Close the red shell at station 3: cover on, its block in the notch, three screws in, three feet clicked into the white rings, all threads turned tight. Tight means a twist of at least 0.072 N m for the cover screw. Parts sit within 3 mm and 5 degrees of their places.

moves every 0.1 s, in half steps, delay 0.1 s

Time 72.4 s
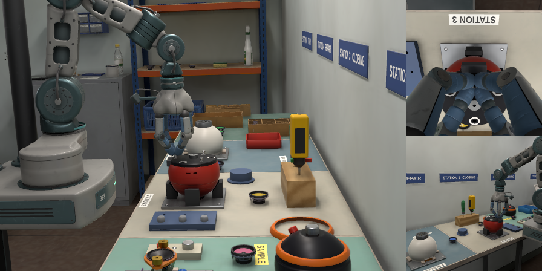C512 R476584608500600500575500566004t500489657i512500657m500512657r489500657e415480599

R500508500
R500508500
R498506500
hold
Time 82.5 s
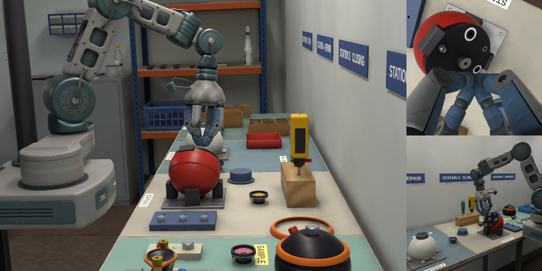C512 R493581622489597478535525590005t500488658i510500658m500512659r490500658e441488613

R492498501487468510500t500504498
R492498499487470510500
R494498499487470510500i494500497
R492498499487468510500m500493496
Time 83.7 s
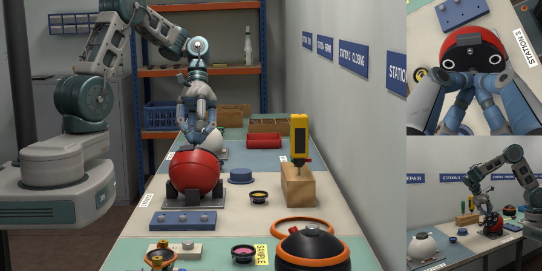C512 R489579621497583444462551578005t500488657i510500658m500512659r490500658e445492626

hold
Rm500498499
R500500498500500500500t500503500i499500500
Rt500503499
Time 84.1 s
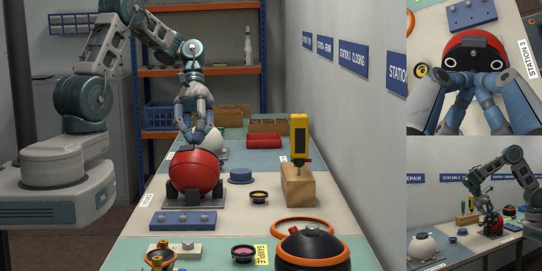C512 R488579620499581441456552573007t500487658i511500658m500513659r489500659e444492627

Rt500491498i514500500m500511498r486500500
Rt500477499i526500499m500525499r475500499
Rt500463501i537500500m500537500r465500500
Rt500466501i534500500m500535500r468500499
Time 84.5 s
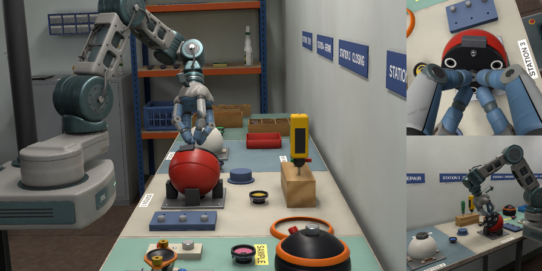C512 R488579620500581441455552573037t500472658i528500658m500528658r474500659e444492627

Rt500468500i536500500m500536500r468500500
Rt500468499i538500499m500536498r461500498
Rt500462499i540500499m500540499r457500499
Rr468500498
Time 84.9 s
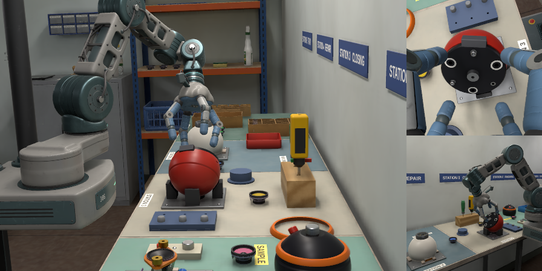C512 R488579620499581441456552573114t500434659i566500659m500566659r438500659e444492627

Rr483500498
Rm500504499
R501504496t500504500i496500500m500495500r504500500
R501512490t500505500i494500500m500494500r505500500
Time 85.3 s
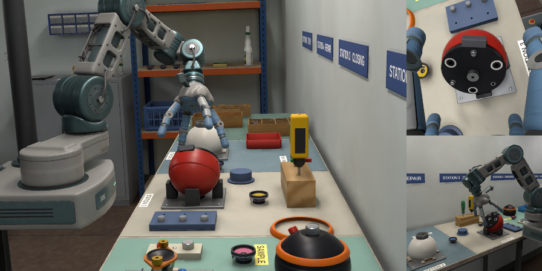C512 R488579620500581441456552573161t500406658i594500658m500594658r407500658e444492627

R500524482
R499532476t500503499i496500499m500497499r503500499
R499534476t500502501i497500501m500498501r503500501
R499536476t500506501i492500502m500492502r509500502
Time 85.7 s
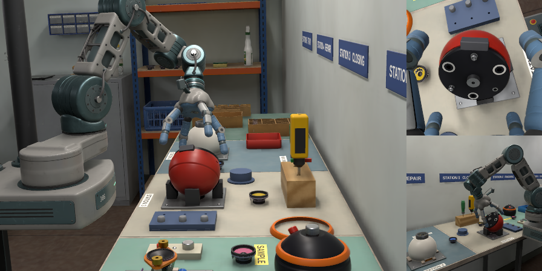C512 R488584617499581441456553572158t500412658i588500658m500588658r412500658e444492626

R499536474t500501500i500500499m500499500r500500499
R499534474t500499499i502500499m500501499r498500499
R499530478
R498524482
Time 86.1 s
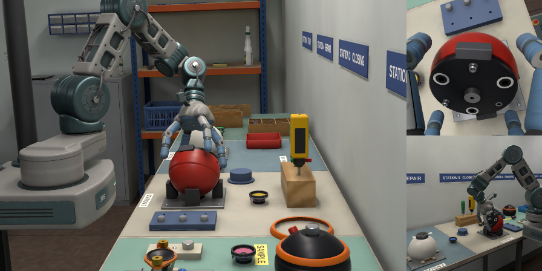C512 R488591611499581441456553572152t500414658i585500658m500585659r415500658e446493625

R500518486
R502512488
R501508494
hold
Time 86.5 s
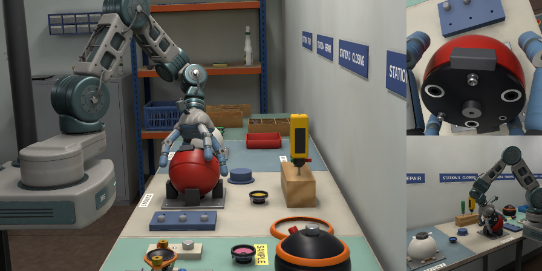C512 R488596608499581441455553573155t500413657i587500657m500587658r413500658e448493624

hold
hold
Rt500505500i495500500m500496500r505500500
hold
Rt500505500i495500500
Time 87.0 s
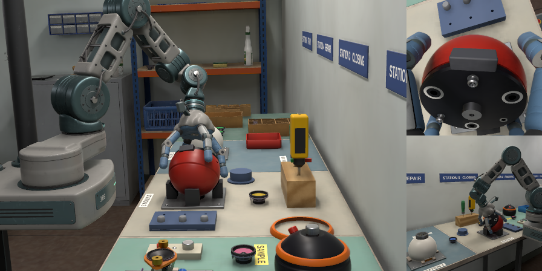C512 R488596608500581441455552573150t500416658i584500658m500585658r416500658e448493624

Rt500505500i495500500m500497500r504500500
Rt500505500i495500500m500497500r504500500
Rt500505500i495500500m500497500r504500500
Rt500505500i495500500m500497500r504500500
Rt500505500i495500500m500497499r504500500
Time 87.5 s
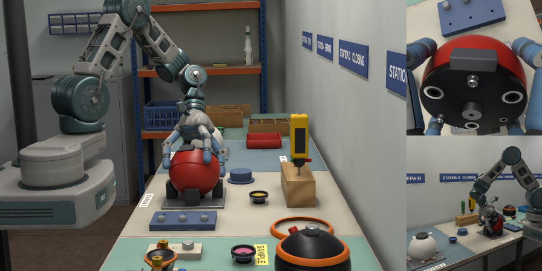C512 R488596608500581441456553573137t500424657i577500658m500580658r422500658e448493624

Rt500499500i501500500m500497499r504500500
Ri501500500m500497500r504500500
Rt500499500m500495500r499500500
Rm500495500
Rm500499500r501500500
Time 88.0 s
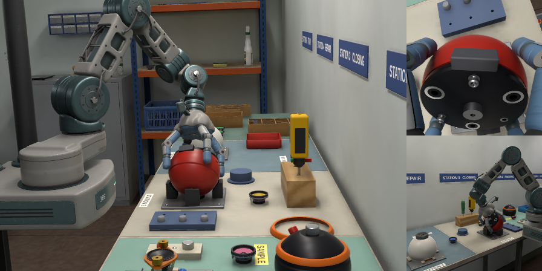C512 R488596608500581441456553573134t500423657i577500657m500576658r425500658e448493624

Rt500505501i493500501m500494501r508500501
Rt500510501i486500501m500487501r515500501
Rt500512501i481500501m500482501r519500501
R500498498
R500494498
R500490498502504498500
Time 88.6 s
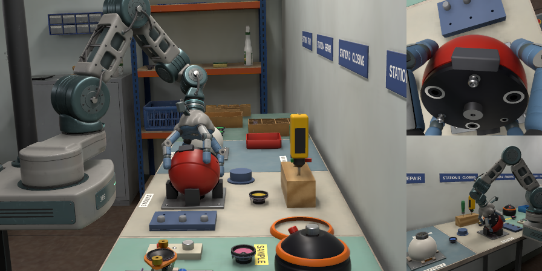C512 R488596608500581441455552573129t500426658i575500658m500574658r427500658e448493624

R500488500507512495500
R500488500511520489500
R498488498514524486500
R498486498514528484500
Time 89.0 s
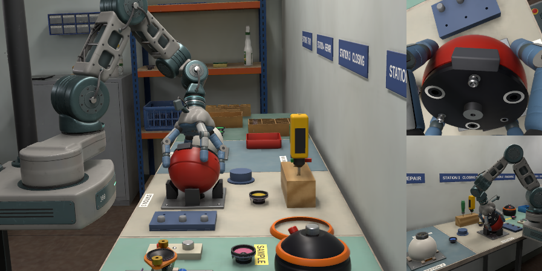C512 R488594608498585448469549581129t500426658i575500658m500574658r427500658e445490620

R500486498516528484500
R500488498516528486500
R498488498516528486500
R498490498516528484500
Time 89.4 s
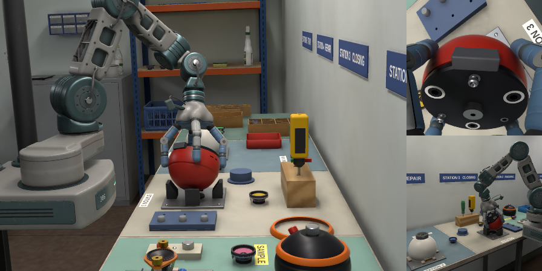C512 R488592608498590457490543590129t500426658i575500658m500574658r427500658e442487615

R498488498516528484500e469490478
R498488498516530486500
R496488499516528484500
R498488498516528484500
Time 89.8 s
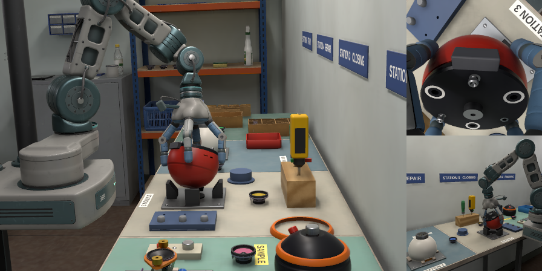C512 R487590608502595470518529594129t500426658i575500658m500574658r427500658e434484608

R498488498516528484500
R498490498514528486500
R498490498514528486500
R498488498516528484500
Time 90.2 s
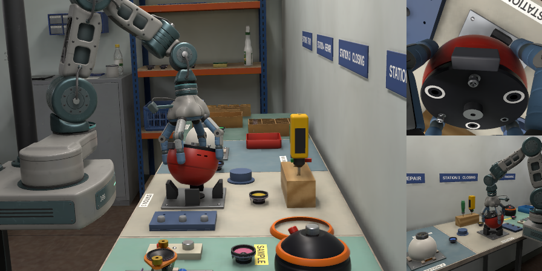C512 R487588607507597479538517591129t500426658i575500658m500574658r427500658e429482605

R496488497516528484500
R498488498516528484500i483501502r517501501
R498490498516528484500i483501502r517501501
R498490498516528486500i483501502r517501501
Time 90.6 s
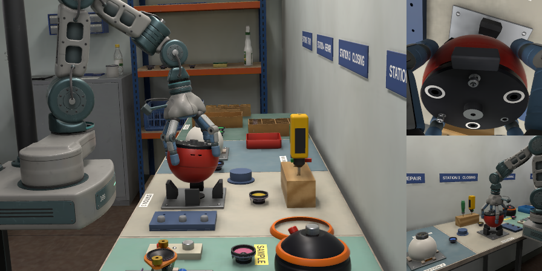C512 R487586607516598488558500581129t500426658i575500658m500574658r427500658e421481601

R496490497516528486500i483501501r517501501
R498492498512522487500i483501501r517501501
Ri483502501r517502501
R500496500i483502501r517502501
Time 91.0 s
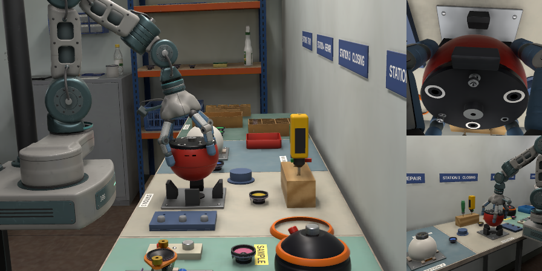C512 R487585607524597494571486569129t500426658i575500658m500574658r427500658e414480598

Ri483502501r517502501
Ri483502501r517502501
R500494500i483502501r517502501
R500488500500496500500i483502501r517502501
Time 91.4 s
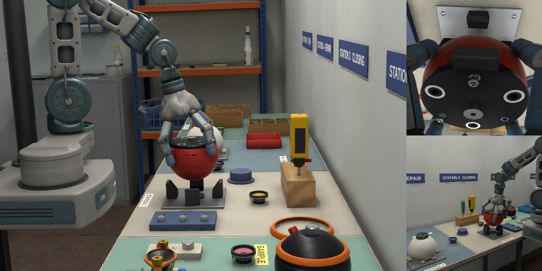C512 R487585607524597494571486569129t500426658i575500658m500574658r427500658e414480598

R502480502500488500500i483502501r517502501
R504476503500478500500i483502501r517502501
R509478507500470500500i483502501r517502501
R514484516500464500500i483502501r517502501
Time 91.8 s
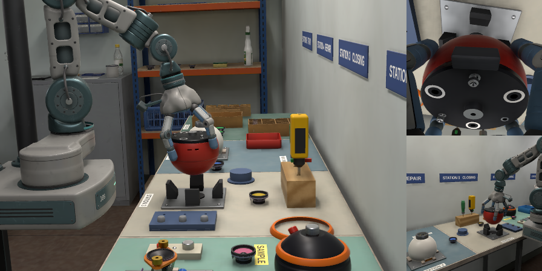C512 R488581608525597497562486577129t500426658i575500658m500574658r427500658e411480598

R519490523500462500500i483502501r517502501
R521496525500464500500i483502501r517502501
R521498525502464500500i483502501r517502501
R521498525502462500500i483502501r517502501
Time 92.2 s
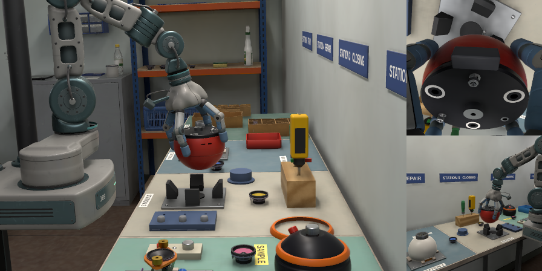C512 R492579613524597504538487591129t500426658i575500658m500574658r427500658e414480597

R521498523500462498500i483502501r517502501
R521498523500464498500i483502501r517502501e525502509
R521498525500464500500i483502501m500482501r517502501
R519498525500462500500i483502501r517502501
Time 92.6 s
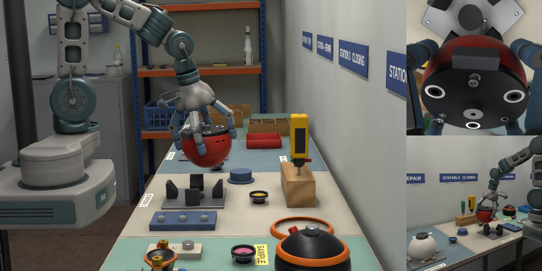C512 R497579619522597512507487599129t500426658i575500658m500574658r427500658e422480599

R523498523500462500500i483503501r517503501
R521498523502464500500i483503501r517503501
R521496525502464498500i483503501r517503501
R521498525500464498500i483503501r517503501
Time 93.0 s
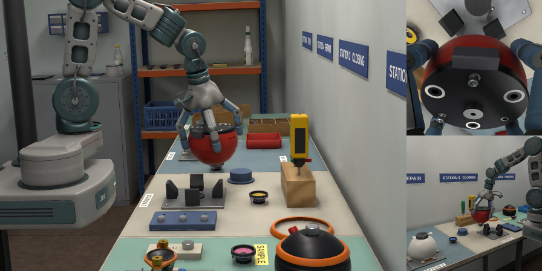C512 R501579624518597517483486597129t500426658i575500658m500574658r427500658e427481599

R521498525500464500500i483503501r517503501
R523498525500462500500i483503501r517503501
R523498523500462500500i483503501r517503501
R521498523502464500500i483503501r517503501
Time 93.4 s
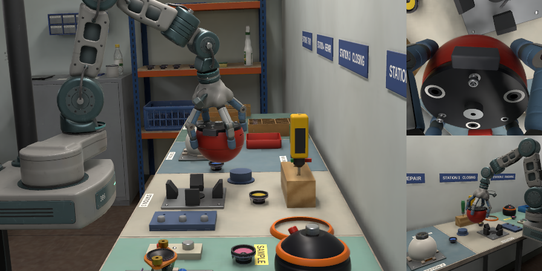C512 R506579630512597521452487587129t500426658i575500658m500574658r427500658e438482600

R521498525502464500500i483503501r517503501
R521498525500464500500i483503501r517503501
R521498525500462498500i483503501r517503501
R523498525502462498500i483503501r517503501
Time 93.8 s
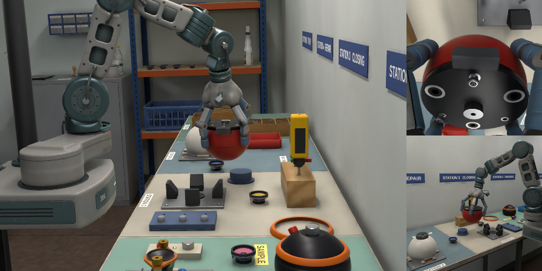C512 R510579635506597524433486573129t500426658i575500658m500574658r427500658e445484600

R523498523500464500500i483503501r517503501
R523498525500464500500i483503501r517503501
R521498525502464500500i483503501r517503501
R521500525502464500500i483503501r517503501
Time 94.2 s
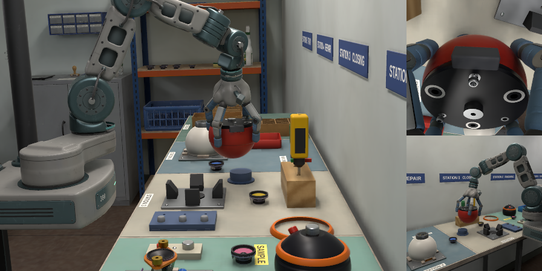C512 R516579642498597525413486548129t500426658i575500658m500574658r427500658e457487602

R521506523500462500500i483503501r517503501
R519512523500462498500i483503501r517503501
R516518518502466498500i483503501r517503501e534526515
R511524511502470500500i483503501r517503501
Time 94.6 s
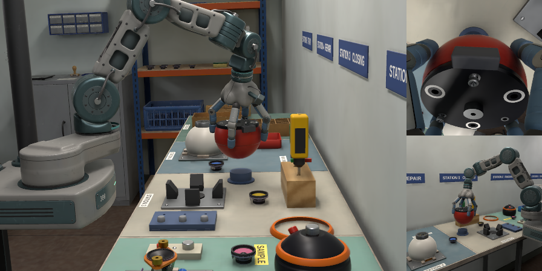C512 R520582646491597523403486522129t500426658i575500658m500574658r427500658e466492604

R505526507500478500500i483503501r517503501
R504526503i483503501r517503501
R500520500i483503501r517503501
R498514500i483503501r517503501
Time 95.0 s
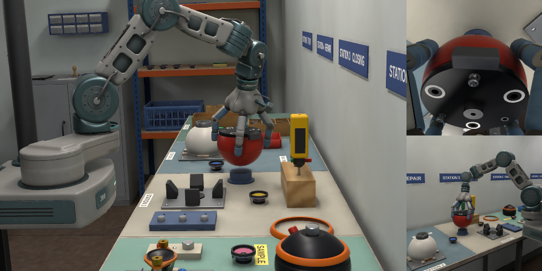C512 R521587648489597522402486512129t500426658i575500658m500574658r427500658e469495606

R500508498i483503501r517503501
Ri483503501r517503501
Ri483503501r517503501
Ri483503501r517503501
Ri483503501r517503501
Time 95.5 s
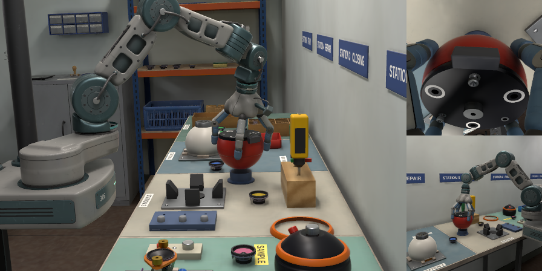C512 R521589647489597522402486512129t500426658i575500658m500574658r427500658e470496606

R500498500i483503501r517503501
R500500500i483503501m500481501r517503501
R500502500t500510501i483503501r517503501
R500504500i483503501r517503501
R500504500i483503501m501482501r517503501
R500502498i483503501r517503501
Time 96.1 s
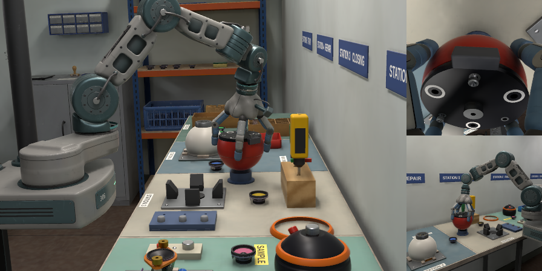C512 R521590648489597522402486512129t500426658i575500658m500574658r427500658e470496606

R498502498i483503501r517503501
R498502498i483503501r517503501
R500502500i483503501r517503501
R500502500i483503501r517503501
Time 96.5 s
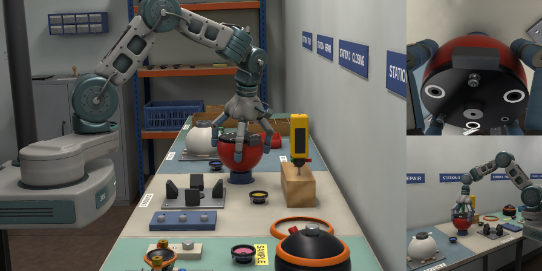C512 R521591647489597522402486512129t500426658i575500658m500574658r427500658e470496606

R500502500i483504501r517504501
R500502500i483504501r517504501
R500504500i483504501r517504501
R500506498i483504501r517504501
R500498498i483504501r517504501
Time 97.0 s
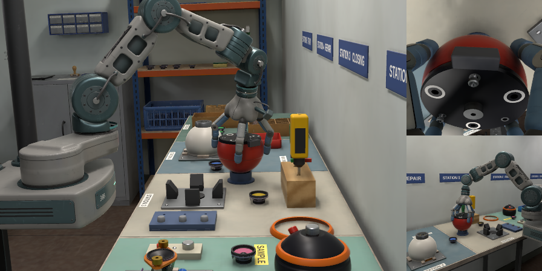C512 R521592648490597522402487512129t500426658i575500658m500574658r427500658e470497607

Ri483504501r517504501
R500498500i483504501r517504501
Ri483504501r517504501
Ri483504501r517504501
Ri483504501r517504501
R500500500t500506501i490502501m500489501r510502501
Rt500501500i498500500m500498500r502500500
Rt500498500i502500500m500502500r498500500
Rt500496500i504500500m500504500r496500500
Rt500492500i508500500m500508500r492500500
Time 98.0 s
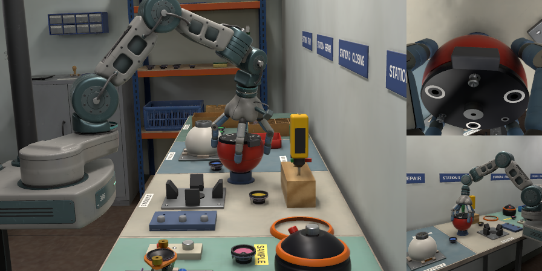C512 R521592648489597522402486512132t500424657i577500658m500575657r425500658e470497607

Rt500489500i511500500m500512500r488500500
Ri507500500m500509500
hold
hold
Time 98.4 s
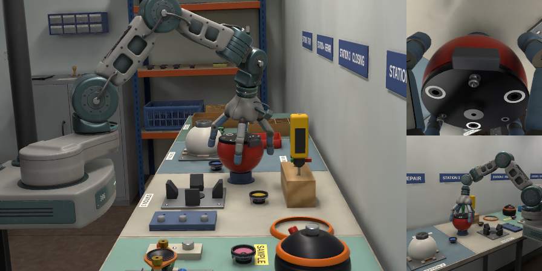C512 R521592648489597522402486512155t500413657i587500658m500586657r414500658e470497607

hold
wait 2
R501488496
R503474492
R506454489
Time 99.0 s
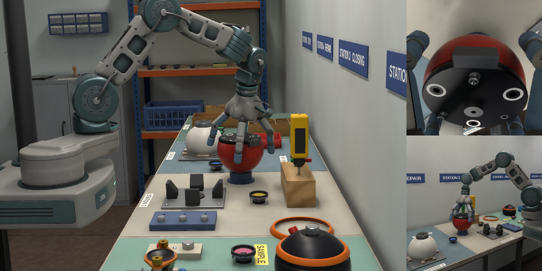C512 R521589647489597522402486512157t500412657i587500658m500588657r412500658e470496606

R506440489
R506430485
R504428482500502500500
R493442477498520502500
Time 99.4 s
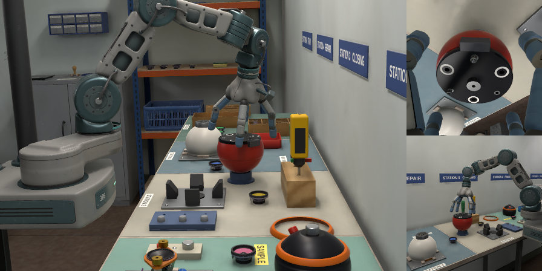C512 R522577644490597522402487513157t500412657i587500658m500588657r412500658e468493603

R479464473495540505500
R465484471495554507500
R462496469495562507500
R460500468493566507500
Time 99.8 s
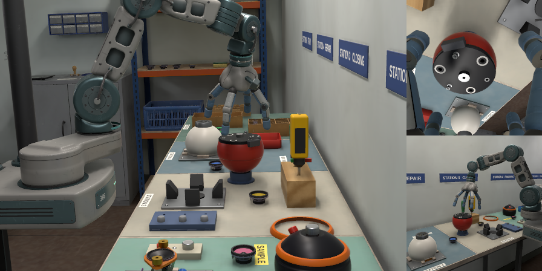C512 R516570638494597522414484549157t500412657i587500658m500588657r412500658e457486599

R460500468491568507500
R460502470491566507500
R458502470493566507500
R460500468493566505500
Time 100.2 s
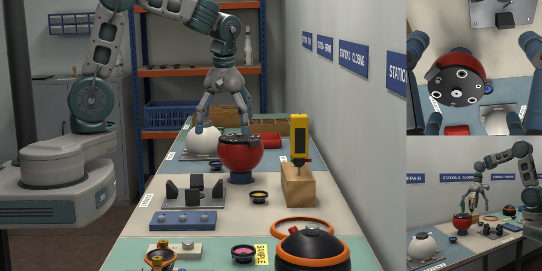C512 R507570631500598519451484585157t500412657i587500658m500588657r412500658e443482598

R460500468491566507500e443494505
R460502470491566507500
R459502472493566507500
R460500468493566507500
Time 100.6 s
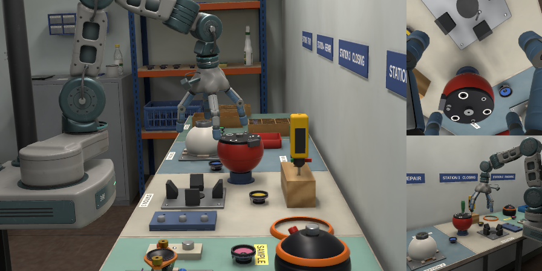C512 R499571625503599513493487599157t500412657i587500658m500588657r412500658e434481599

R462500469491566507500
R460502470491566507500
R460502470493566507500
R462500469493566507500
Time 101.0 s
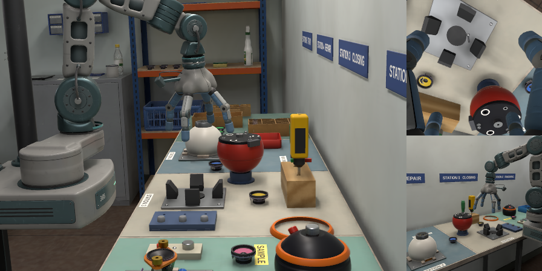C512 R489571617503600506548494587157t500412657i587500658m500588657r412500658e422480598

R461502471493564507500
R467502475493554505500
R476500481496542503500
R487500490497524504500
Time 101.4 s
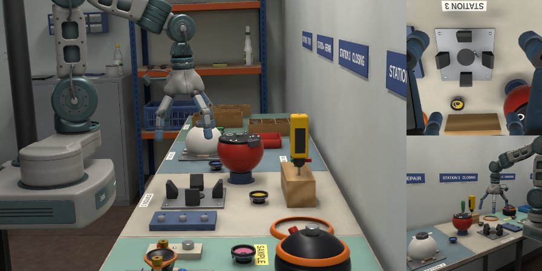C512 R482571612501600501580499560157t500412657i587500658m500588657r412500658e416480597

R496500497
hold
hold
Ri501500500
Rt500499500i506500498m500501500r494500498
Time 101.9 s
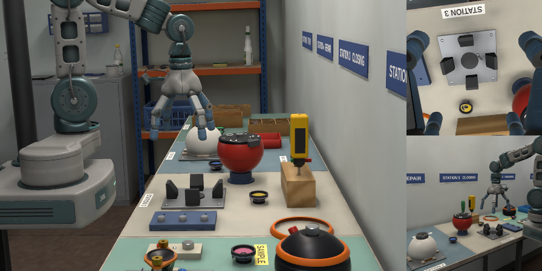C512 R482571611500600500582500558157t500412657i588500658m500588657r412500658e416480597

Rt500498500i519500493m500503500r484500494
Rt500496500i525500489m500504500r472500486
Rt500496500i525500486m500504500r471500484
Rt500497500i517500489m500503500r479500486
